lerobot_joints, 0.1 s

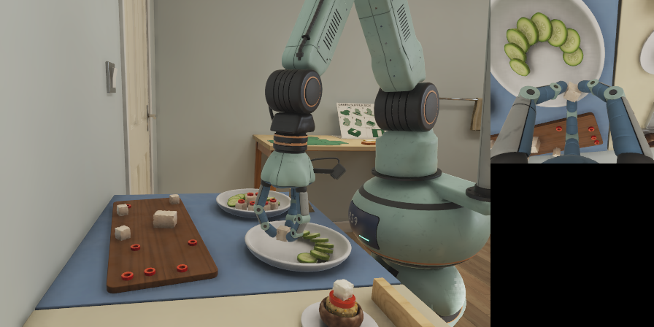R joints -31 23 121 -8 30 -13, 345 213 65, 1 0 -100, 64 77 0, 22, tips 0 -17 146, 16 10 146, -18 10 146. Torso joints 291. Base. Camera 525 780 309, -17 -96 -20, -98 17 3
{"j1.pos": -30.8, "j2.pos": 23.4, "j3.pos": 120.7, "j4.pos": -7.5, "j5.pos": 30.0, "j6.pos": -13.0, "grip.pos": 15, "thumb_x.pos": 0.0, "thumb_y.pos": -17.5, "thumb_z.pos": 146.1, "index_x.pos": 16.2, "index_y.pos": 9.5, "index_z.pos": 146.1, "middle_x.pos": -17.8, "middle_y.pos": 9.6, "middle_z.pos": 146.1, "t1.pos": 291.4, "forward.pos": 0.0, "left.pos": 0.0, "turn_left.pos": 0.0}

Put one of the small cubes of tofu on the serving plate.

{"j1.pos": -31.3, "j2.pos": 24.0, "j3.pos": 121.4, "j4.pos": -7.2, "j5.pos": 29.1, "j6.pos": -9.8, "grip.pos": 13, "thumb_x.pos": 0.0, "thumb_y.pos": -16.6, "thumb_z.pos": 145.4, "index_x.pos": 14.7, "index_y.pos": 8.8, "index_z.pos": 145.3, "middle_x.pos": -15.9, "middle_y.pos": 8.2, "middle_z.pos": 145.3, "t1.pos": 291.4, "forward.pos": 0.0, "left.pos": 0.0, "turn_left.pos": 0.0}
